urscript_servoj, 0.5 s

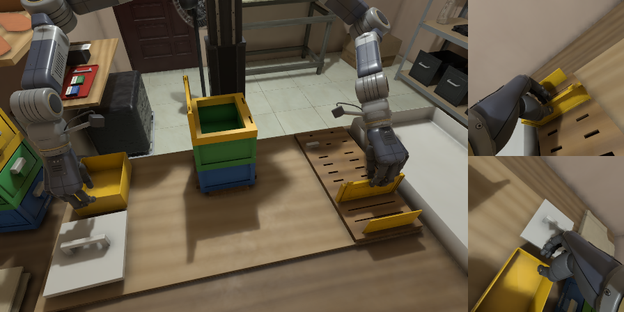R joints 67 77 -106 62 87 -50 -4, 513 -464 109, -29 0 -96, 96 1 -29, 22, tips 15 29 125, 24 65 125, 6 66 126, -10 41 66, -22 39 60. L joints 54 54 -92 74 26 -39 41, 620 269 99, 17 0 -98, -98 0 -17, 5, tips 15 -36 126, 24 -56 126, 6 -56 127, -10 -40 66, -21 -39 60. Torso joints 704. Base. Camera 980 -164 627, -70 12 -70, 19 98 -2
servoj([1.1655, 1.3439, -1.8447, 1.0800, 1.5161, -0.8715, -0.0628]) # right
rq_move(196) # right
set_thumb([0.015, 0.029, 0.125]) # right
set_index([0.024, 0.065, 0.125]) # right
set_middle([0.006, 0.066, 0.126]) # right
set_ring([-0.010, 0.041, 0.066]) # right
set_little([-0.022, 0.039, 0.060]) # right
servoj([0.9500, 0.9472, -1.6116, 1.2998, 0.4604, -0.6724, 0.7119]) # left
rq_move(242) # left
set_thumb([0.015, -0.036, 0.126]) # left
set_index([0.024, -0.056, 0.126]) # left
set_middle([0.006, -0.056, 0.127]) # left
set_ring([-0.010, -0.040, 0.066]) # left
set_little([-0.021, -0.039, 0.060]) # left
set_torso([0.704])
set_base([0.000, 0.000, 0.0000])

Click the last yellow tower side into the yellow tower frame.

set_thumb([0.015, 0.028, 0.125]) # right
set_index([0.023, 0.065, 0.125]) # right
servoj([0.9529, 0.9584, -1.6047, 1.3207, 0.4716, -0.6942, 0.7086]) # left
rq_move(255) # left
set_thumb([0.017, -0.057, 0.116]) # left
set_index([0.022, -0.047, 0.122]) # left
set_middle([0.005, -0.047, 0.121]) # left
set_ring([-0.010, -0.040, 0.060]) # left
set_little([-0.020, -0.040, 0.055]) # left
set_base([0.000, 0.000, 0.0002])
